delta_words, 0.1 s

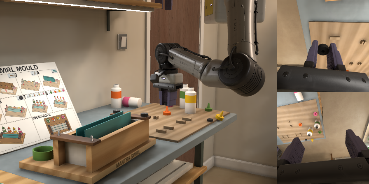R 134 -128 1981, 0 100 0, 52 0 85, 94. L 106 247 1293, 0 100 0, -75 0 67, 23. Base. Camera 388, 0 16 99, 100 0 0

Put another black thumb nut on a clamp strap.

R right 0 tipaway 0 L left 34 up 10 near 54 ccw 14 close 10 B500500500
